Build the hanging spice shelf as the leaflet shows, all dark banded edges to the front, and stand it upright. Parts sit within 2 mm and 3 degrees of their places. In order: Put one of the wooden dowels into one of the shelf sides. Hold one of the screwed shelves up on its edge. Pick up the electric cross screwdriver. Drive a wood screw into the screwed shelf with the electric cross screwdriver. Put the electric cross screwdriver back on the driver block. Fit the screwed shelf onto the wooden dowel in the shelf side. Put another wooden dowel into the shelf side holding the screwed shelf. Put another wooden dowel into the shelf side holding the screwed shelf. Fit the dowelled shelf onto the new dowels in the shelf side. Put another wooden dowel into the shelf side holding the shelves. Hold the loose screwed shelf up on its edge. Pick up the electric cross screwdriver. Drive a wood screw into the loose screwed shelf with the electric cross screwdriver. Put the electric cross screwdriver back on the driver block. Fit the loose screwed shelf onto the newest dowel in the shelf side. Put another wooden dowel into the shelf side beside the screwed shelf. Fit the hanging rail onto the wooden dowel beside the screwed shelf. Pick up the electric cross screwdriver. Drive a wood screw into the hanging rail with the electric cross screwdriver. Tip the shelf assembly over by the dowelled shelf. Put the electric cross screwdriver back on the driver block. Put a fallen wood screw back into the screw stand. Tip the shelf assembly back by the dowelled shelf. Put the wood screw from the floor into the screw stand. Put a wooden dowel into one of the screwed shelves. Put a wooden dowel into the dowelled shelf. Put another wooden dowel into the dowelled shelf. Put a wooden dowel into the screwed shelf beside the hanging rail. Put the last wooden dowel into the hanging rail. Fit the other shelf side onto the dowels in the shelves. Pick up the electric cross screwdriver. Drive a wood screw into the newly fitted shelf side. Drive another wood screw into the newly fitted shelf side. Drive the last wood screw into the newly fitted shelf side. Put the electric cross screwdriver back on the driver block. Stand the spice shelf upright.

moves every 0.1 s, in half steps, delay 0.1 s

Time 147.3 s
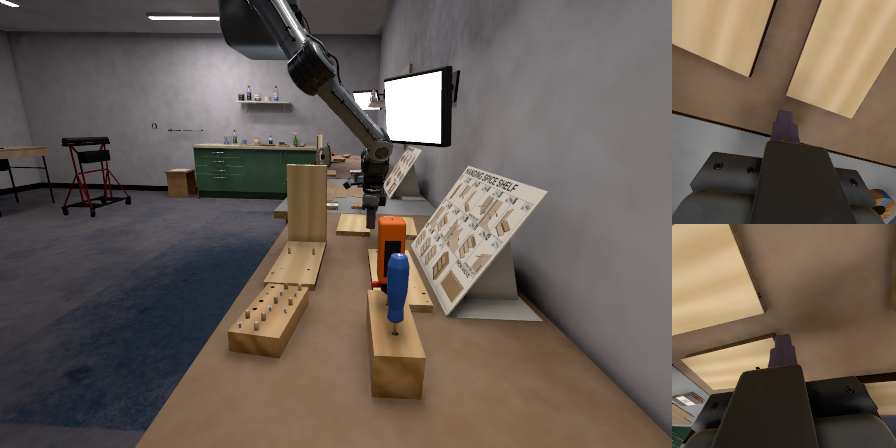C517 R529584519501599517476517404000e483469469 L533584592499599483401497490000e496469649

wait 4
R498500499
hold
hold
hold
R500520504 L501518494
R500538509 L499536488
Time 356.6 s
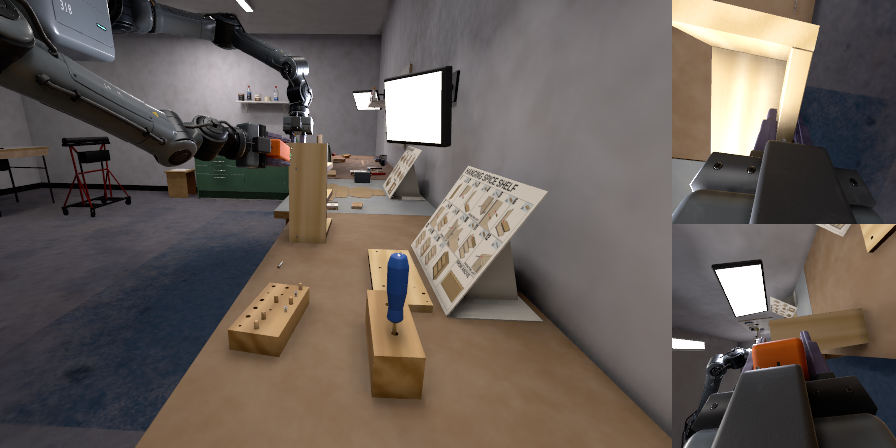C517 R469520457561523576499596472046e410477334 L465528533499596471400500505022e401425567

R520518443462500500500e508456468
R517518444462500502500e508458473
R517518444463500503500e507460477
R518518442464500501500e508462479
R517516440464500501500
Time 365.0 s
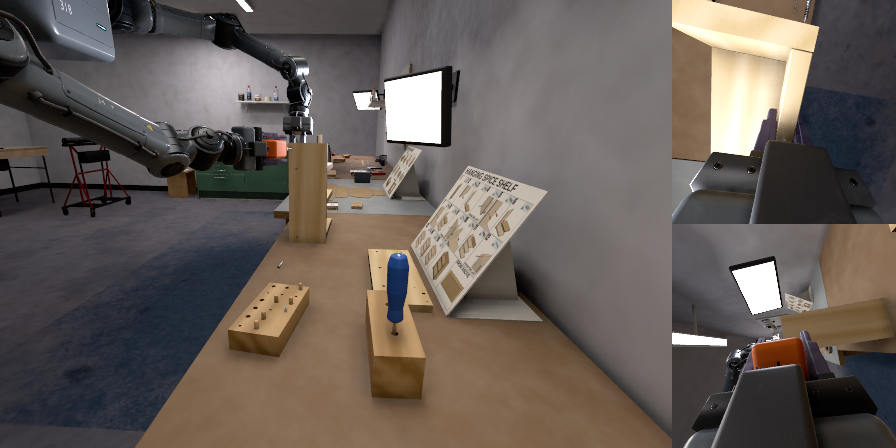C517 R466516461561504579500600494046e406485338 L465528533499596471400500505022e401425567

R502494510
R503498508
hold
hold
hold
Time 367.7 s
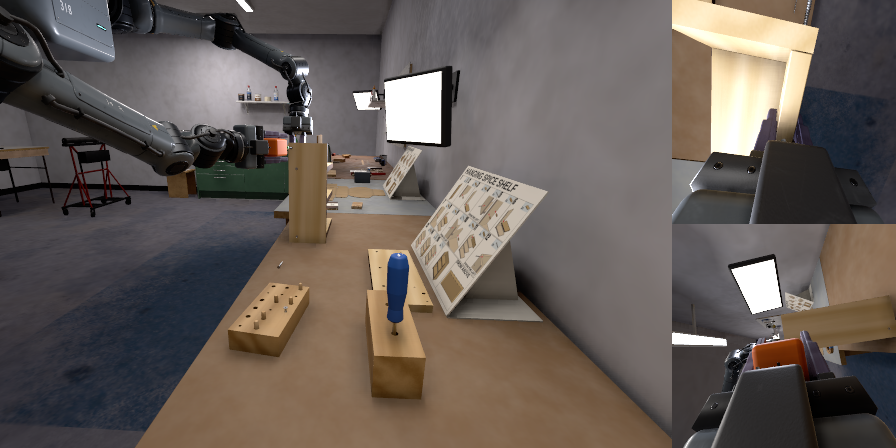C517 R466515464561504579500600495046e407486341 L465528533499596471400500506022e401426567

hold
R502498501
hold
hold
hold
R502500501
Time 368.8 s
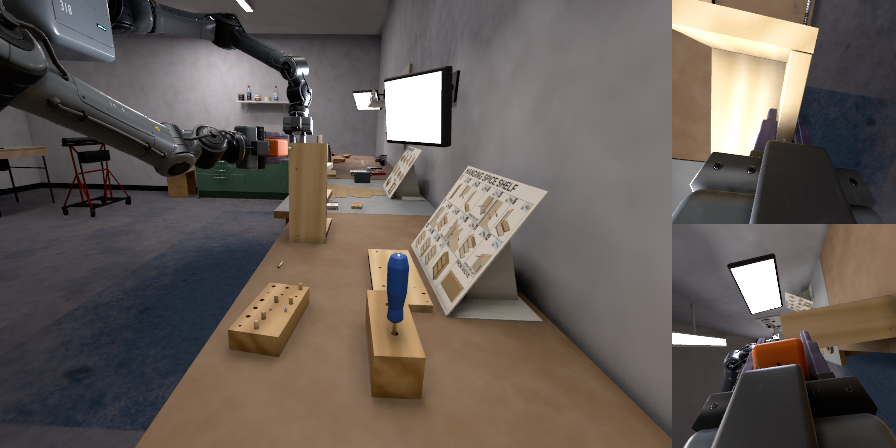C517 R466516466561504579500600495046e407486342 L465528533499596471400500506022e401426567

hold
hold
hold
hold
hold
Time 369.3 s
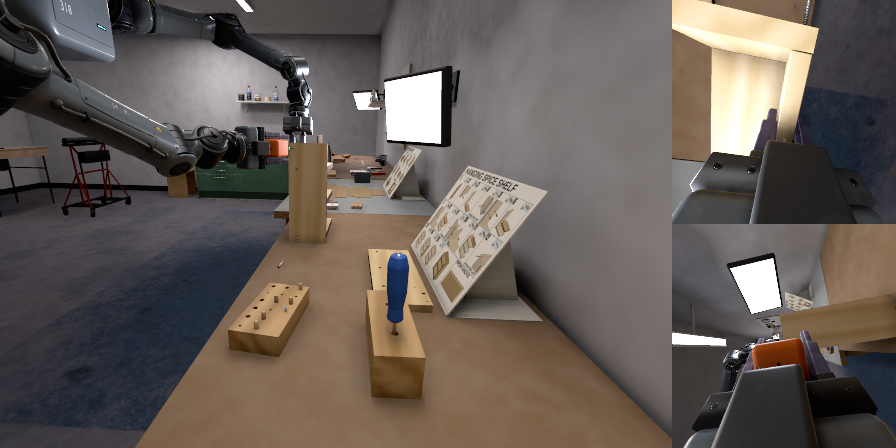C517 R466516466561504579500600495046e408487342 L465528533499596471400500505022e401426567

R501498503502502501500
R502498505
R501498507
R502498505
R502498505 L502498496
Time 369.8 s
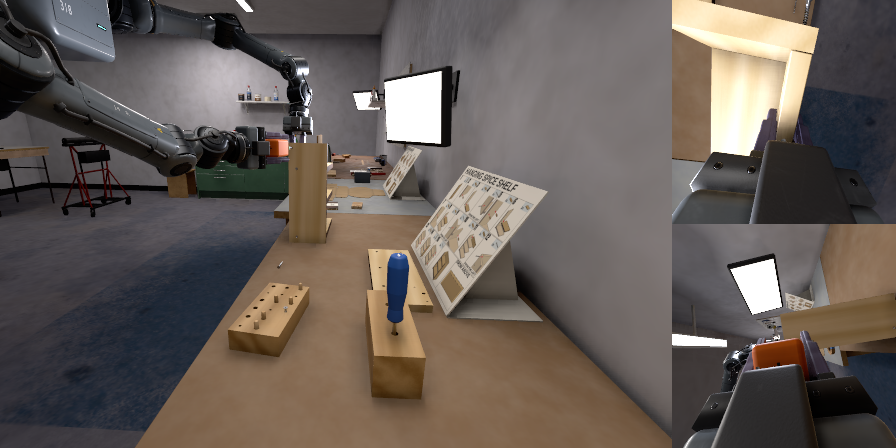C517 R467516467561504579499600495046e407488344 L465528533498596471400500506022e401426567

R503500508 L501498494
R502500510 L502498492
R501498512 L501498489
R501498516 L501498487
R501498521 L501498483
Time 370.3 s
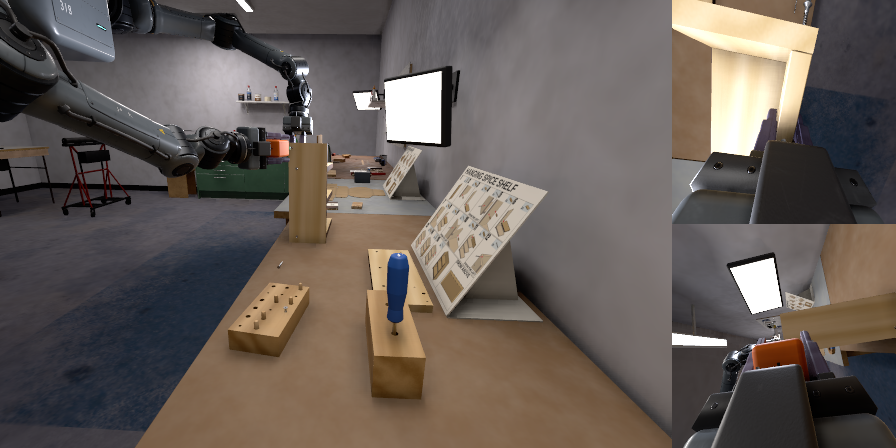C517 R467516468561504579500600495046e408488345 L465528533499596471400500505022e401426567

R501496521
hold
R501496521
hold
hold
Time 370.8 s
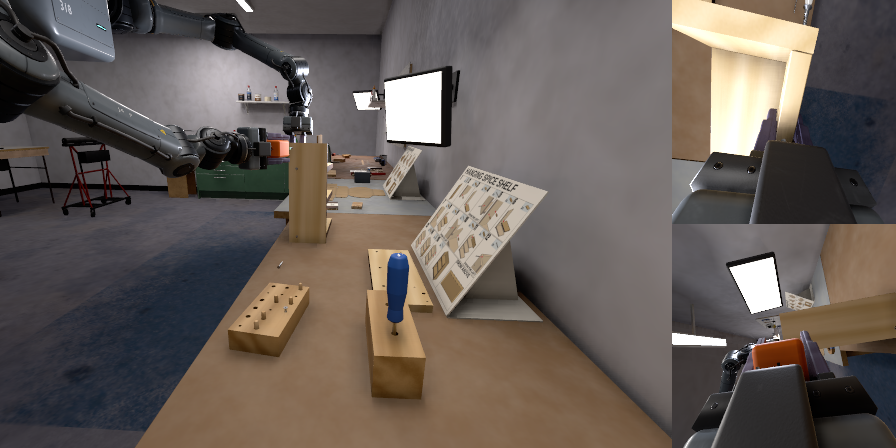C517 R467517469561504579500600495046e408488345 L465528533498596471400500505022e401426567

hold
R502496519
R502496519
hold
R502496519
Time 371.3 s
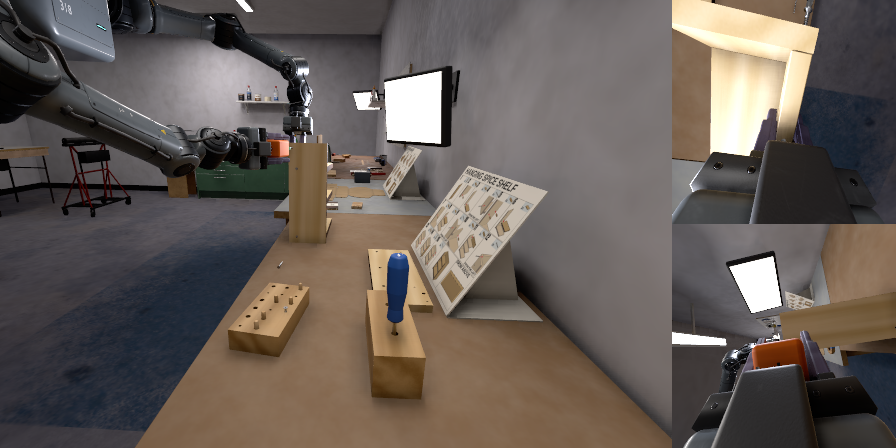C517 R467516469561504579500600495046e408488345 L465528533498596471400500505022e401426567

hold
hold
R503498517
R503498517
hold
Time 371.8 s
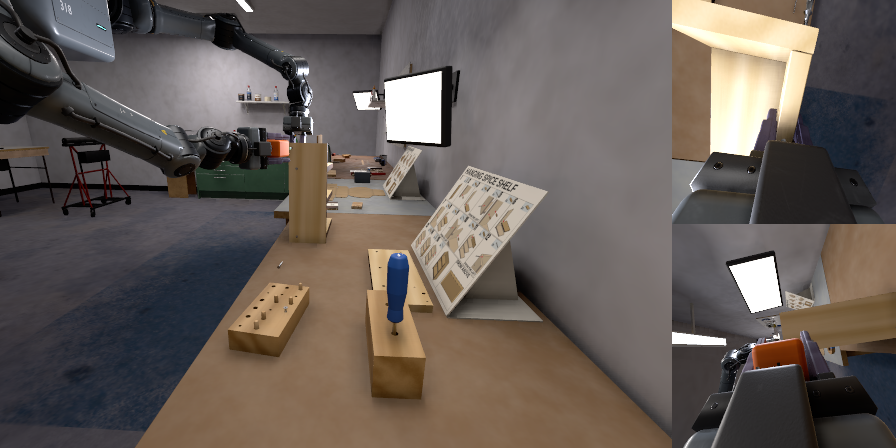C517 R467517470561504579500600495046e408489345 L465528533498596471400500505022e401426567

R503496517
hold
hold
R503498517
hold
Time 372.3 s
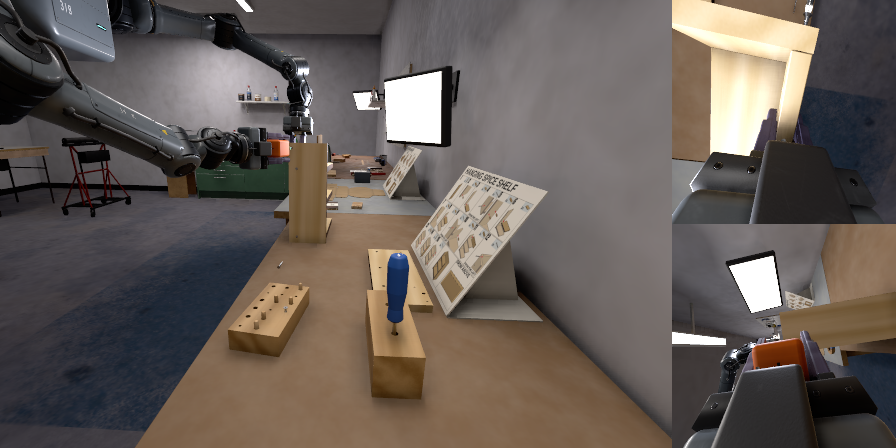C517 R467516470561504580500600495046e408489346 L465528533498596471400500505022e401426567

L500498480
hold
R503496517
hold
hold
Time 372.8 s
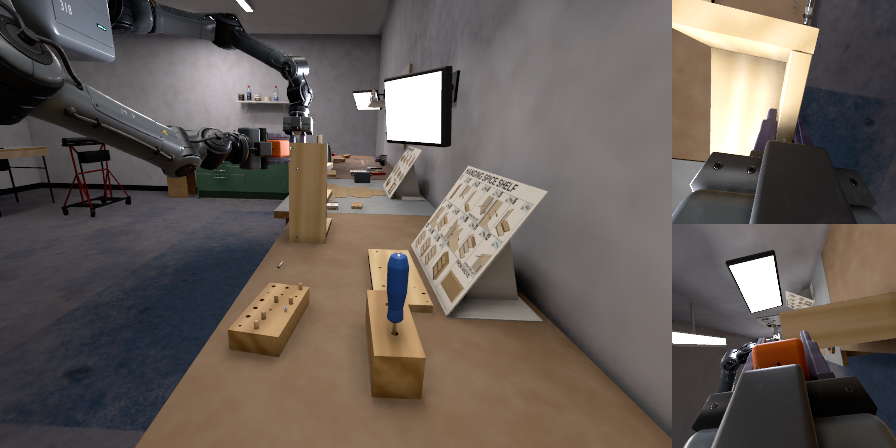C517 R467516470560504580500600495046e408489346 L465528533498596471400500505022e401426567

hold
R503498517
hold
hold
R501496516
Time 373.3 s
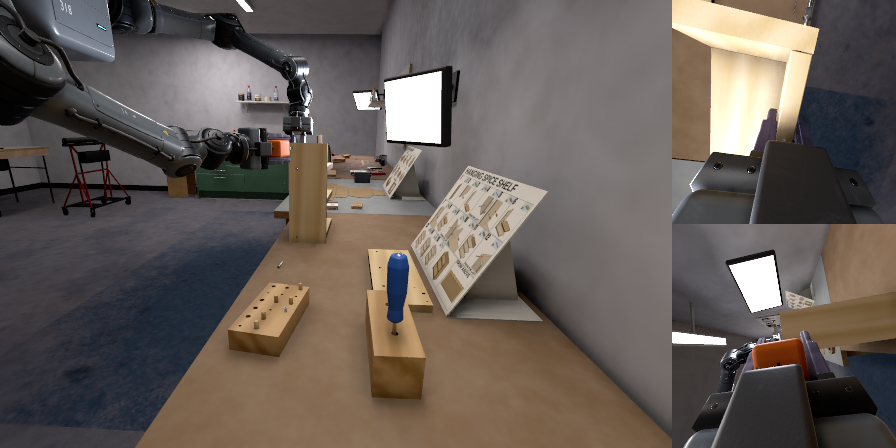C517 R467517471560504580500600495046e408489346 L465528533498596471400500505022e401426567

hold
R503498517
R503498517
hold
hold
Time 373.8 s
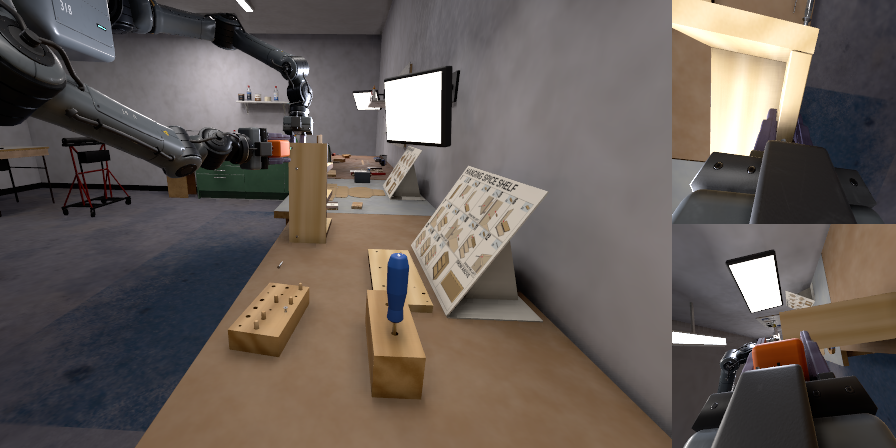C517 R467517471561504580501600495046e408489346 L465528533498596471400500505022e401426567

R503496517
hold
hold
hold
R501498516
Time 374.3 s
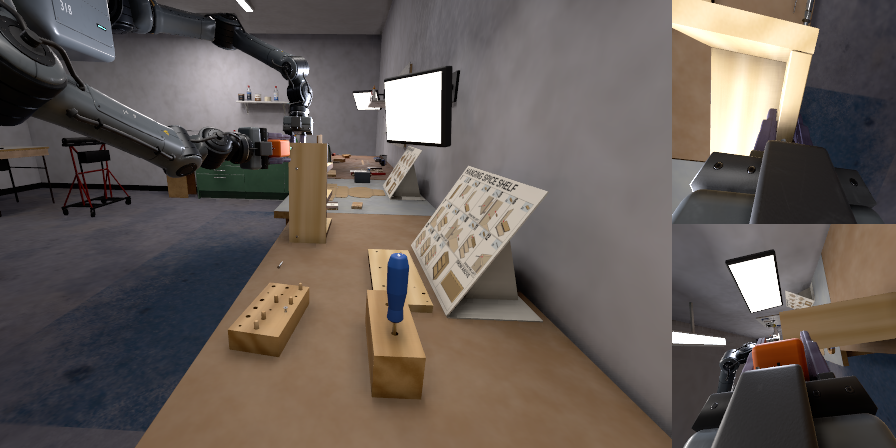C517 R467516471560504580501600495046e408489346 L465528533498596471400499505022e401426567

hold
R501498521 L500498480
R503498526 L501498478
hold
R502496525
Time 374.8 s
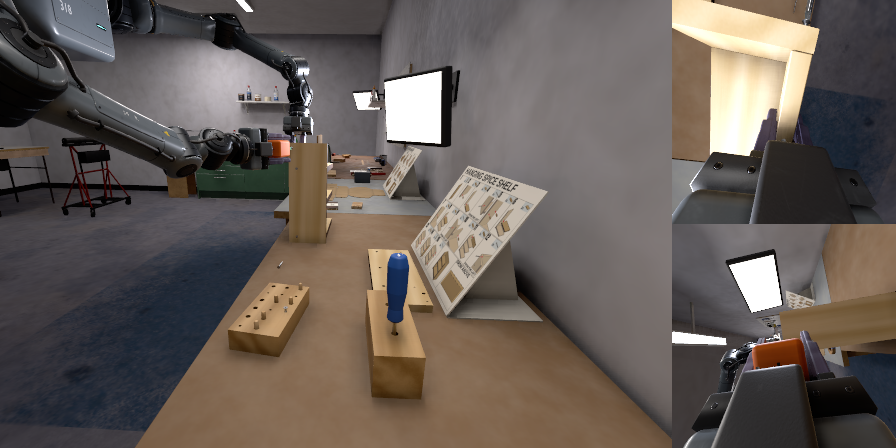C517 R467517471560503580501600495046e408489347 L465528533498596471400499505022e401426567

hold
hold
hold
R502498523
R502498523
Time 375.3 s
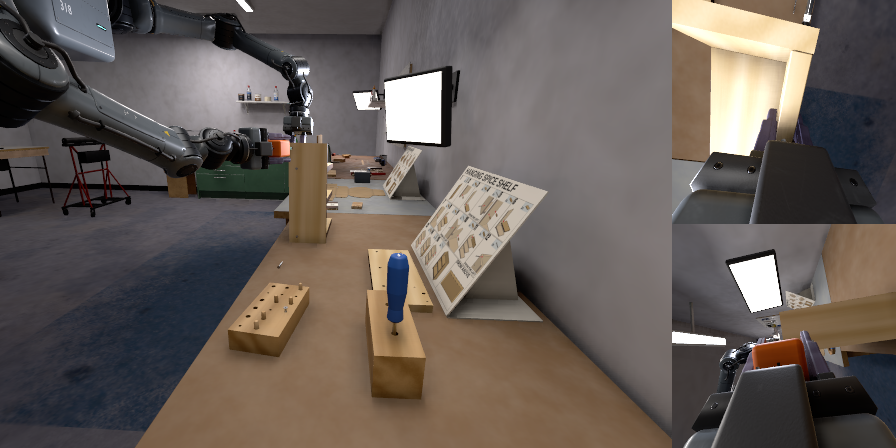C517 R467517472561503579501600495046e408490347 L465528533498596471400499505022e401426567

hold
R502496523
hold
R502496523
R502498523
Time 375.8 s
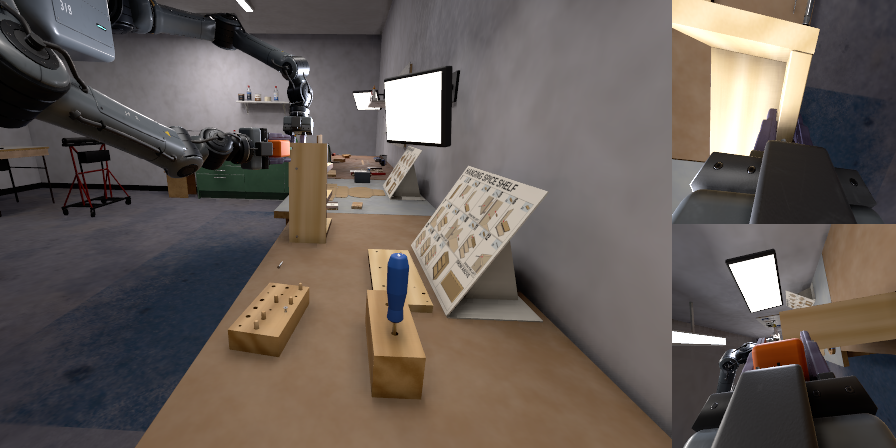C517 R467517472561503580501600495046e408490348 L465528533498596471400499505022e401426567

R502498523
hold
R502496523
Re510504520
R502496523
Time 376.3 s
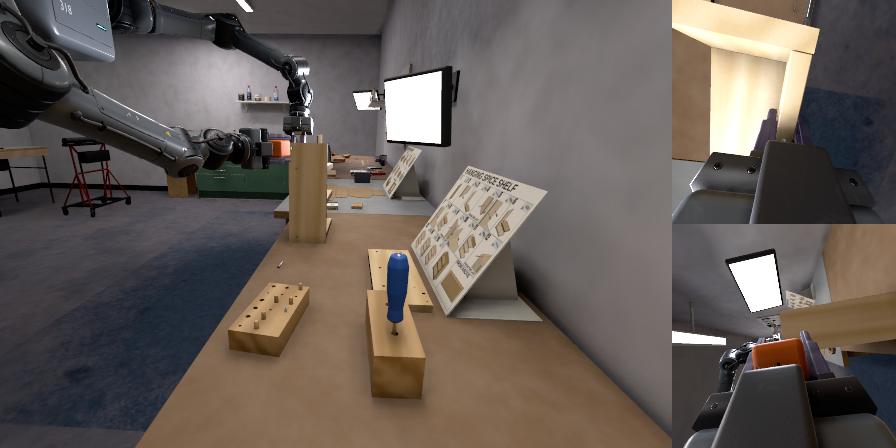C517 R467517473561503579501600495046e409490348 L465528533498596471400499505022e401426567

R502498523
hold
hold
hold
hold
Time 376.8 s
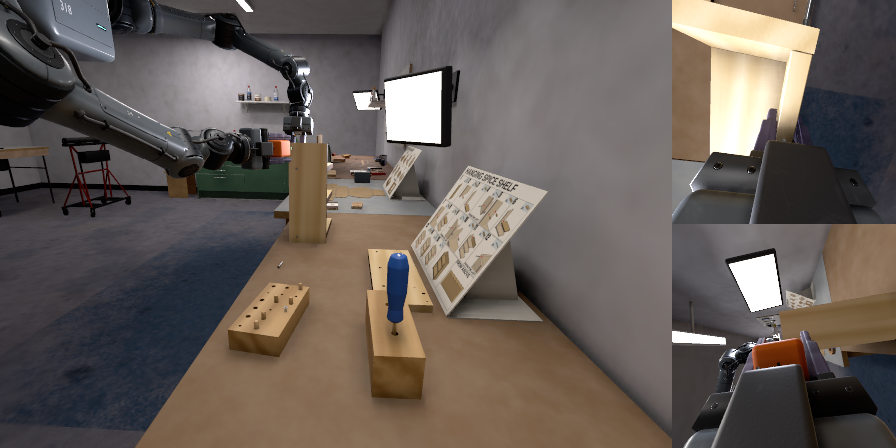C517 R467517473560503580501600495046e409489348 L465528533498596471400499505022e402426567

R502498523
hold
hold
hold
hold
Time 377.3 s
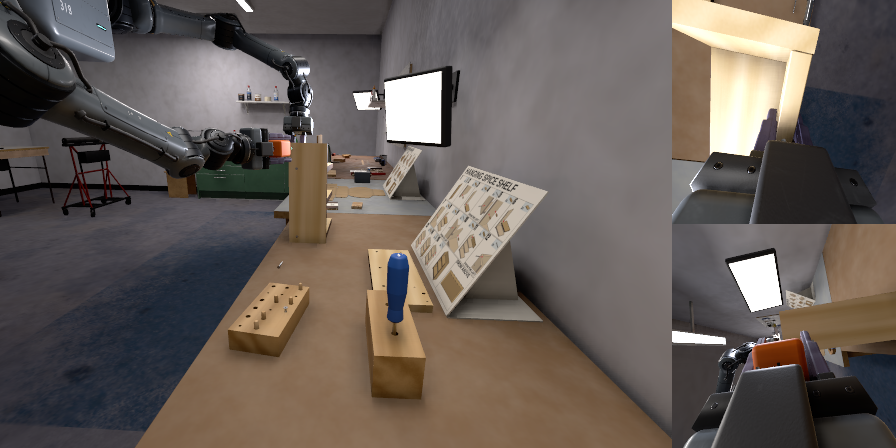C517 R467517473560503580501600495046e409489348 L465528533497596471400499505022e402426567

hold
hold
R502498523
hold
hold
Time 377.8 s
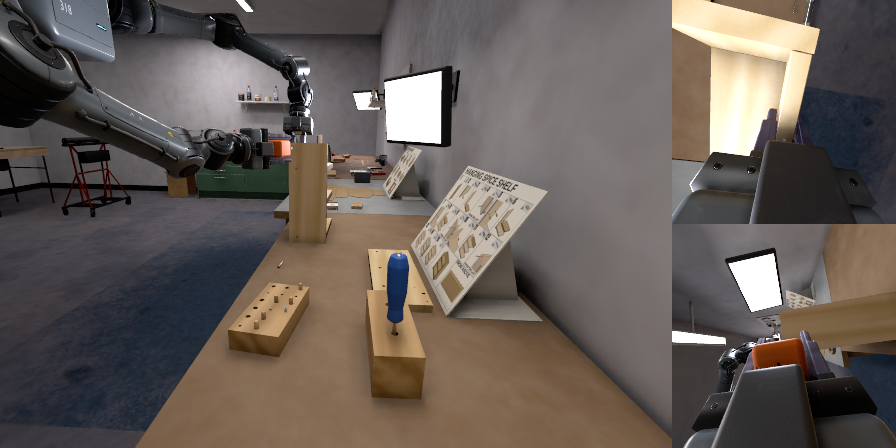C517 R467517473560503580501600495046e409490349 L465528533498596471400499505022e402426567

hold
hold
hold
R501498522
hold
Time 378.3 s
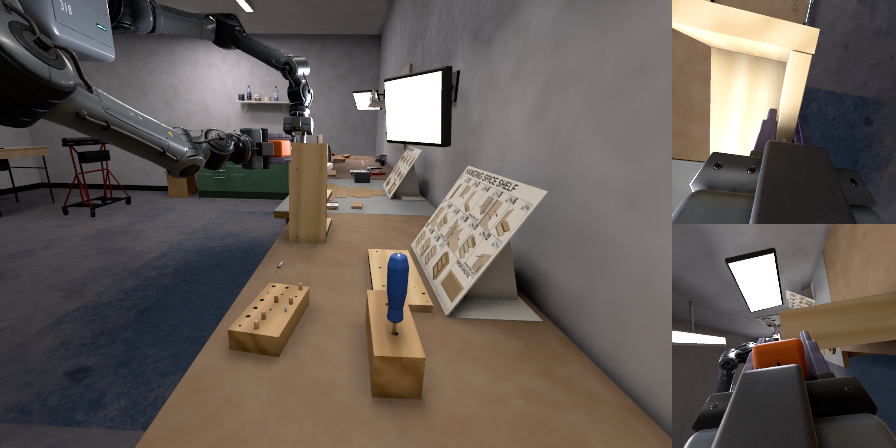C517 R467517473560503580501600495046e409490349 L465528533498596471400499505022e402426567

R502498523
hold
hold
hold
hold
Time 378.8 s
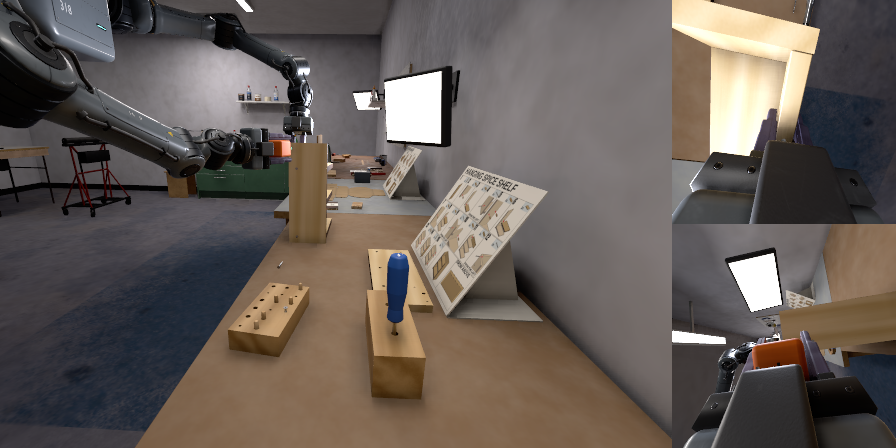C517 R467517474560503580501600495046e409490349 L465528533498596471400499505022e402426567

R501498522
hold
R502498523
hold
hold
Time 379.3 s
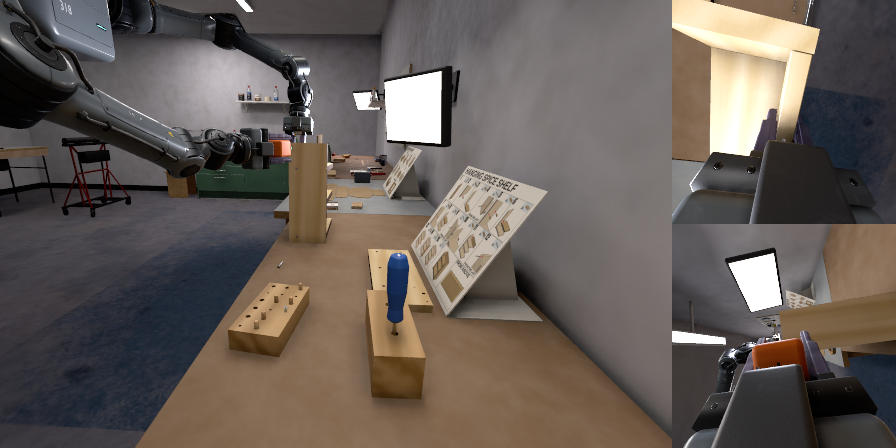C517 R467517474560503580501600495046e409490349 L465528533498596471400499505022e402426567

L500498476
hold
R502498525
R501498527
R501498527
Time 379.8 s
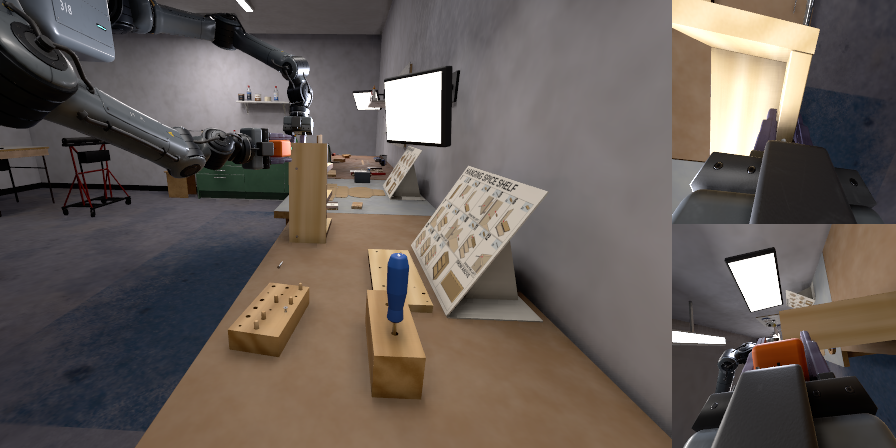C517 R467517474560503580502600495046e409490349 L465528533498596471400499505022e401426567

R502498528
hold
hold
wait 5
R500498518 L500498480
R500496509 L501498485
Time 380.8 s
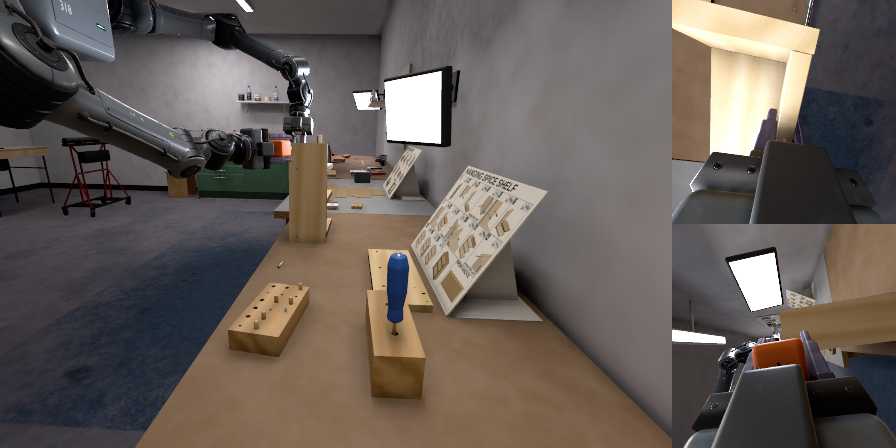C517 R467517474560503580502600495046e409490349 L465528533498596471400499505022e401426567

R501498503 L502498492
R500498491 L502498496
R501496465 L501498498
R504496440497502501500
R520502425487500500500e502454439 L503498499
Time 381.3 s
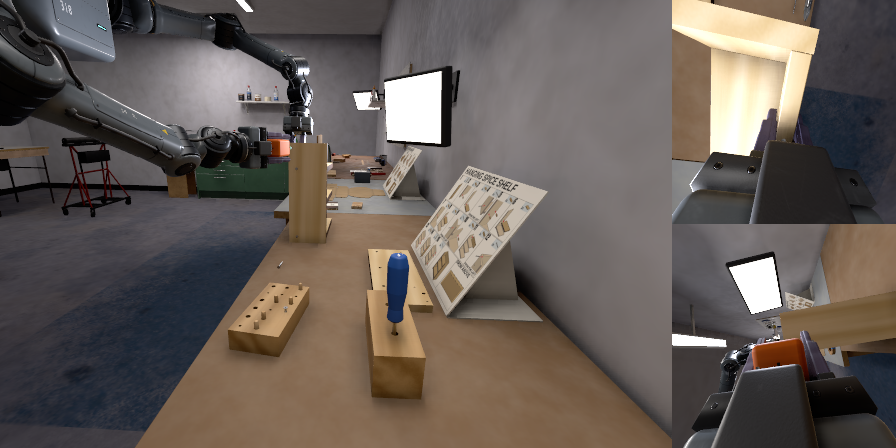C517 R467516467562505579499600494046e407487343 L465528533498596471400499505022e401426567

R536506422475500502500e515438441
R551510424467498500500
R554514428464498501500
R556514431462500502500
R557512430462500502500
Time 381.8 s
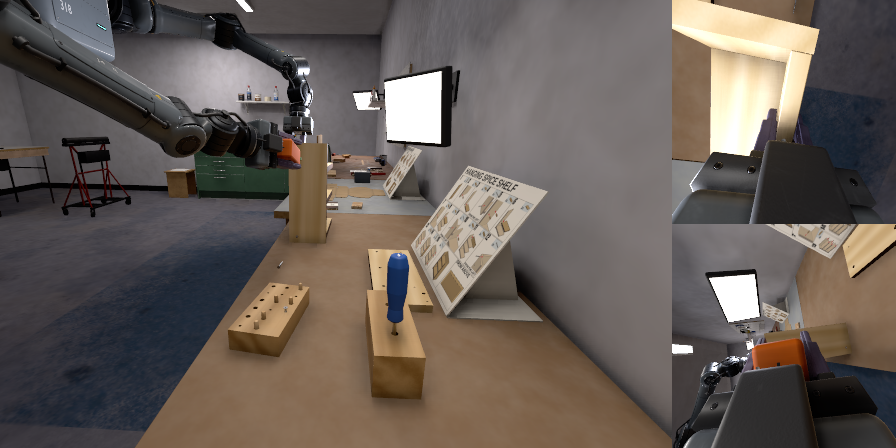C517 R479520446561530574498593464046e411471329 L465528533498596471400499505022e402426567

R555512429462500502500
R556514427462500502500e517450482
R555512429463500503500
R556512427463500503500
R554512426462500502500
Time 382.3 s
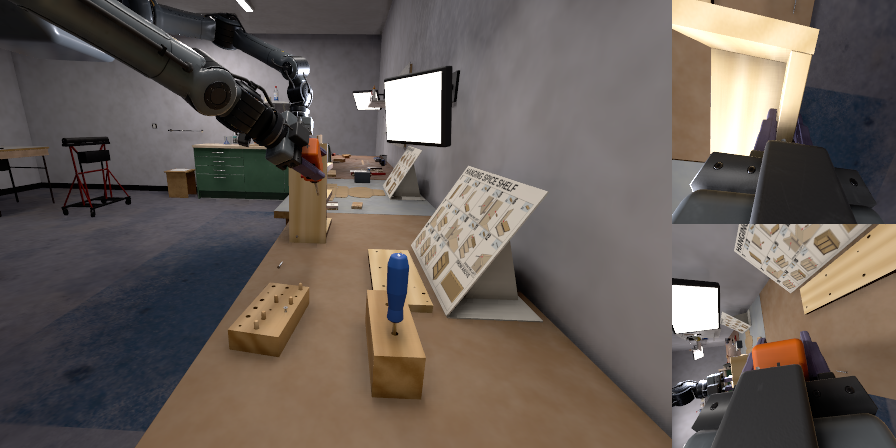C517 R495524426560555558497574433046e415459325 L465528533498596471400499505022e402426567

R554510426462500500500
R556510427462500500500
R556510427462500502500e527474513
R556508427462500502500e528474515
R555508424462500502500e528480520
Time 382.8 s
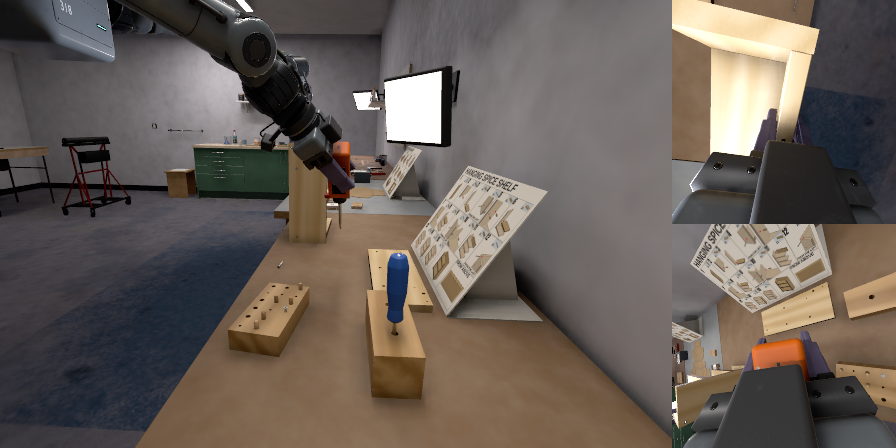C517 R510527406559573535497545411046e421452327 L465528533498596471400499505022e402426567

R554510426463500503500e528484524
R555508424462500502500
R555508424462500502500
R552512427464500501500
R543528441469500501500
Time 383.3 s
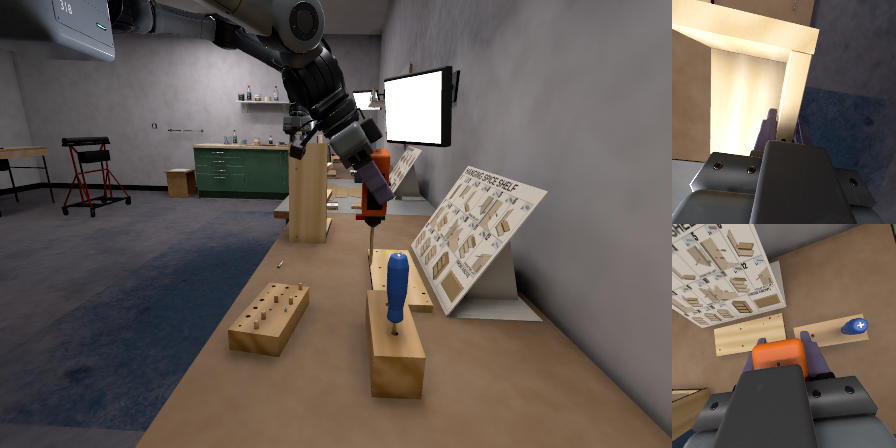C517 R525530385557582507496511401046e429449335 L465528533498596471400499505022e402426567

R531544457478500501500
R517530477489500499500
R504510491496500500500
hold
hold
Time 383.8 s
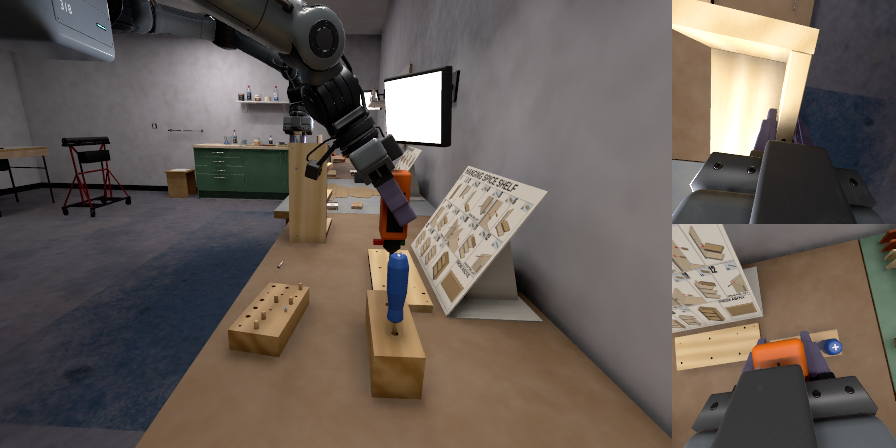C517 R529537379556583498497500400046e432452340 L465528533498596471400499505022e402426567

hold
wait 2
R502504501
R504510502
R503512504
R502512501
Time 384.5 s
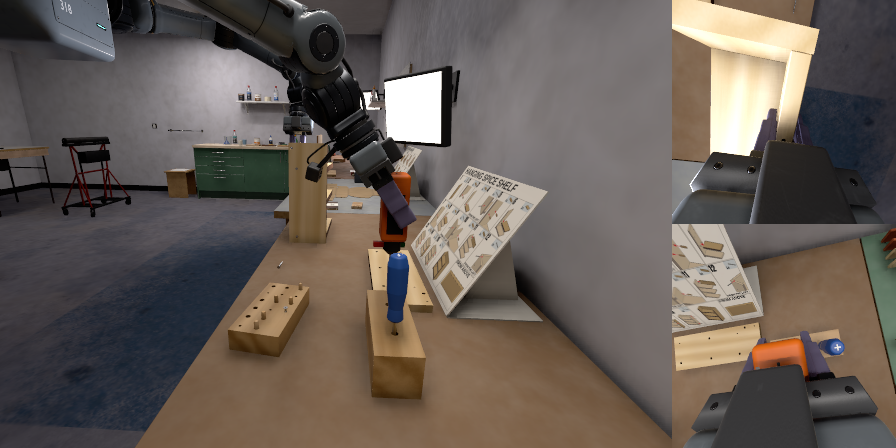C517 R529538380556583498497500400046e432453341 L465528533498596471400499505022e402426567

R501512498e506502507
R500512500e506502507
R502512501e502504505
R500514500
R500512500
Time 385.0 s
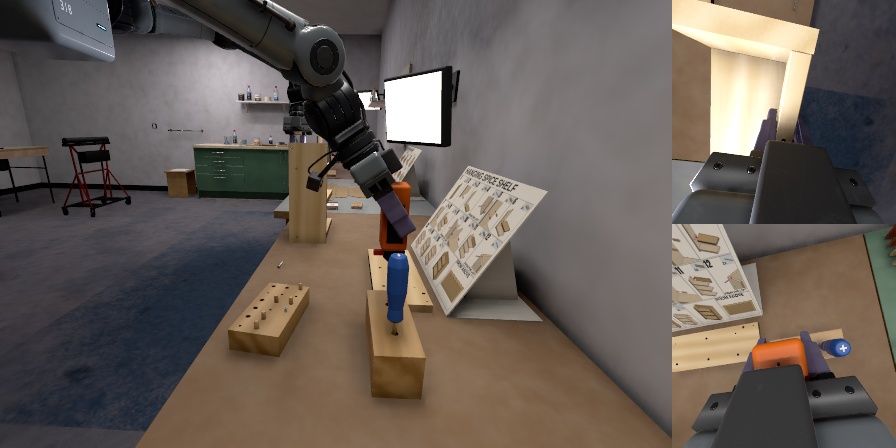C517 R529543380556583498497500400046e433454343 L465528533498596471400499505022e402426567

R500510500
R502506501
hold
hold
hold
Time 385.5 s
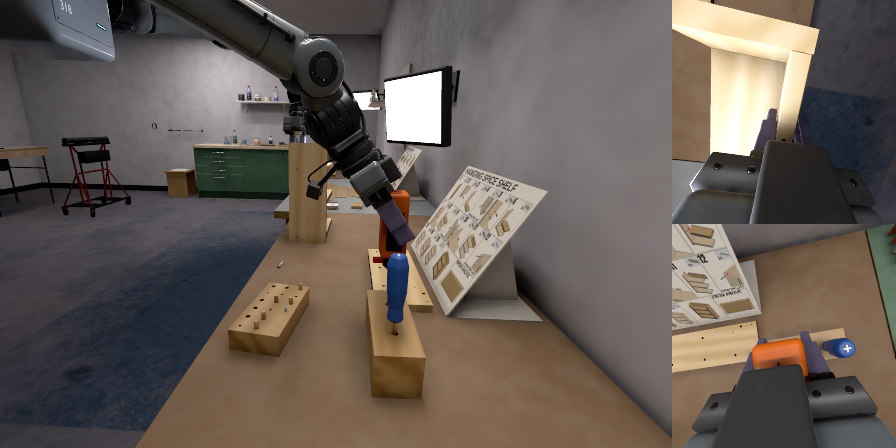C517 R529545380556583498497500400046e433455344 L465528533498596471400499505022e402426567

R501516498
R501534498
R500542500
R502538501
R502528501
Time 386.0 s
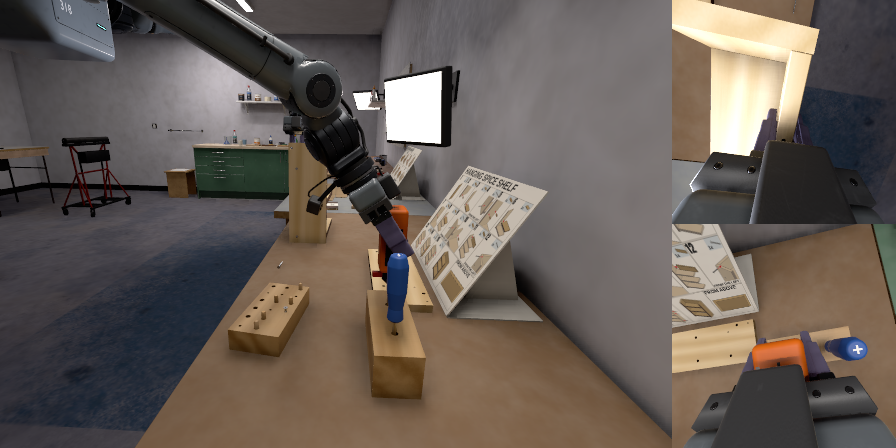C517 R529554380556583498497500400046e433459347 L465528533498596471400499505022e402426567

R500516500
R500506500
R502502501500500500524
R502500501
hold
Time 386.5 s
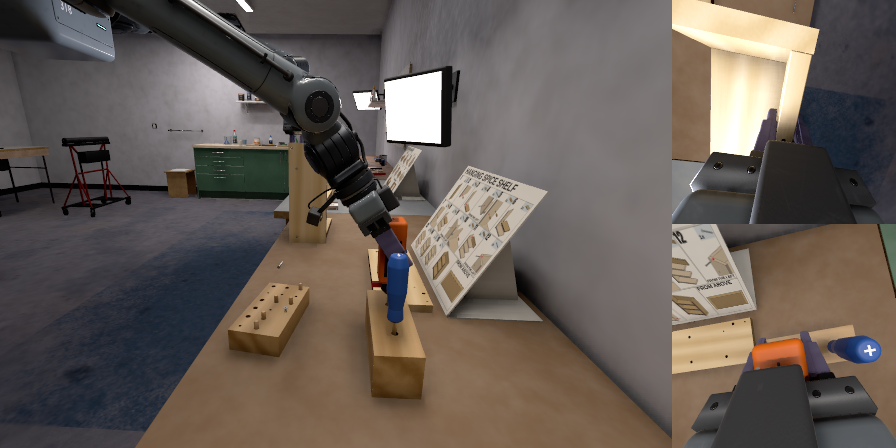C517 R529556380556583498497500400046e433461349 L465528533498596471400499505022e402426567

hold
hold
hold
R496496498
R478470499
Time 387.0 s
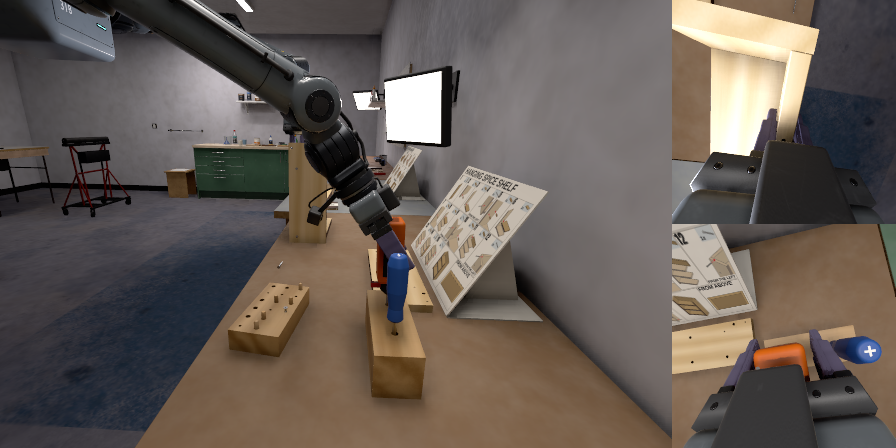C517 R529556380556583498497500400070e433461348 L465528533498596471400499505022e402426567

R461440499e481462441
R451428501502502501500e479456437
R447436508504504502460e479466450
R451472525509512509460
R458508542517520517460
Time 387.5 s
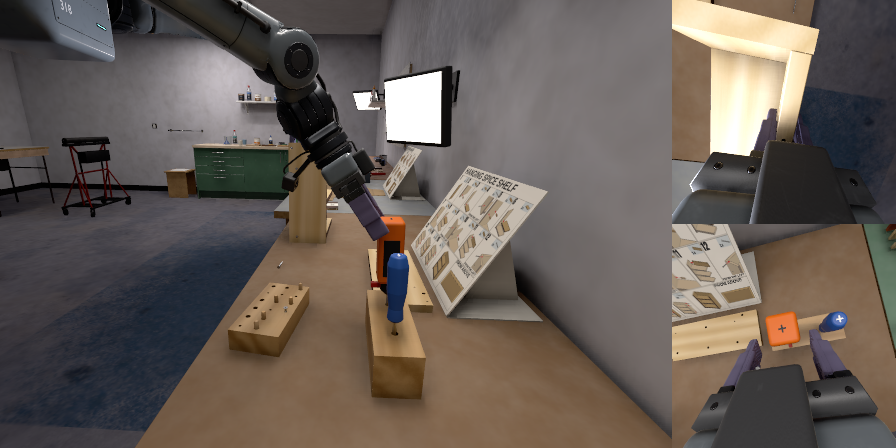C517 R516542382554584498492503400070e428453335 L465528533498596471400499505022e402425567

R460526552520524518500
R462526553520526518460
R461528550519526520472
R463526551519526520500
R463526551518526517500e510518527
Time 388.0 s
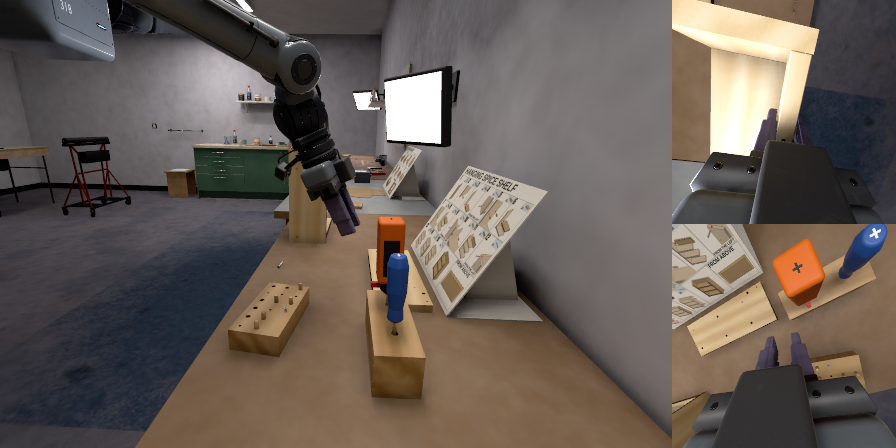C517 R505549396539592504466518408022e430459342 L465528533498596471400499505022e402426567

R463526551518526517500
R463526551520526518500
R463526551520526518500
R463526551520524518500
R463526551518524517500
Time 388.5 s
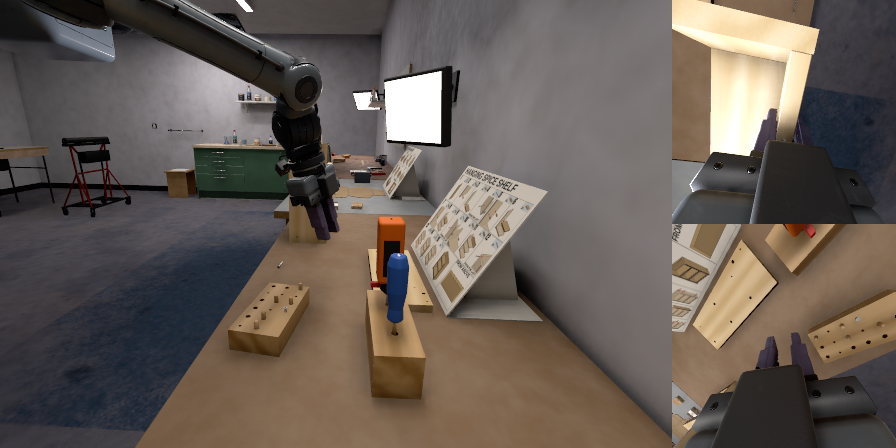C517 R495556411525596514441526423022e431466349 L465528533498596471400499505022e402426567

R463526551518524517500e486544525
R465524552520526518500e475556526
R463526551520526518500e471558528
R464524554520524518500e471554528
R465524552520524518500e469552529
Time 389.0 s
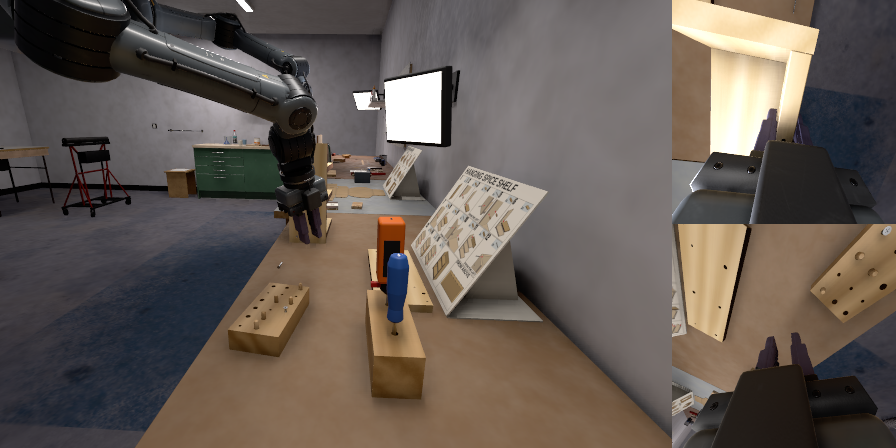C517 R485563426513595527420526445022e424480356 L465528533498596471400499505022e402426567

R465524552518526517500e462556533
R464524554518526517500e455560539
R464524554520526518500e449558542
R465524550520526518500e449552542
R465524552518526517500e449548542
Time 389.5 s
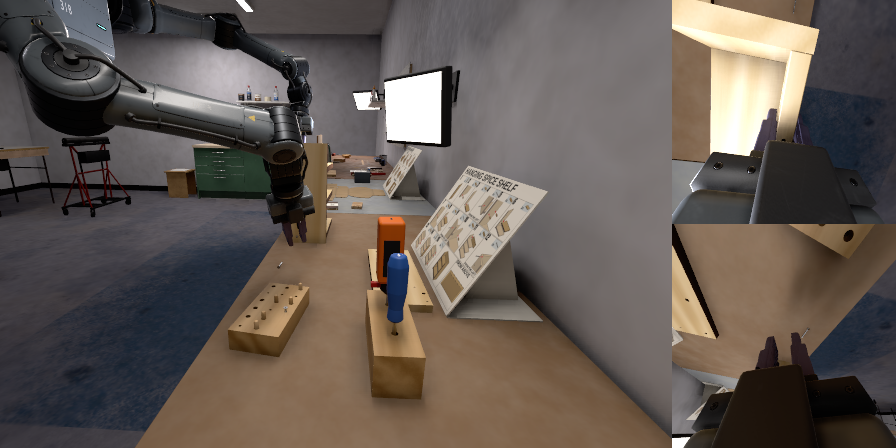C517 R475570440505590543406519472022e412495367 L465528533498596471400499505022e402426567

R466524553518526517500e451542543
R466524553519526516500e451536543
R466524553519526516500e452532541
R467528551518524517500e456526541
R476542542516520514500e464520545
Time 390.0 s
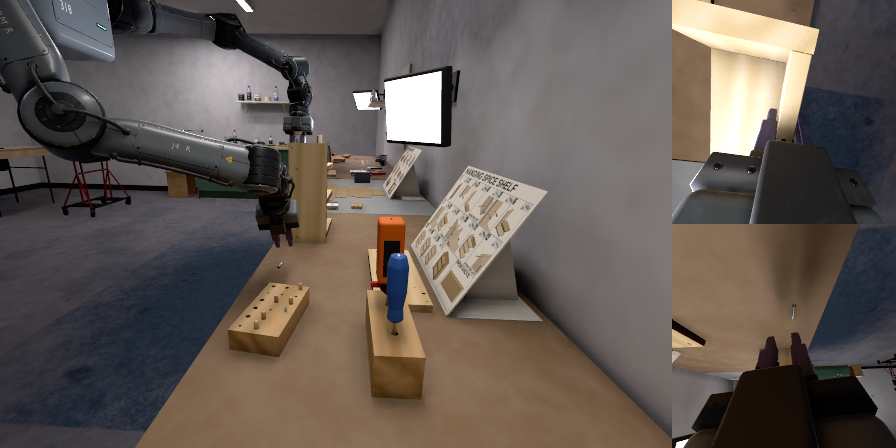C517 R465577455503582557400505498022e400504379 L465528533498596471400499505022e402426567

R482552529511514510500e471514544
R489536515506508505500e483508527
hold
hold
hold
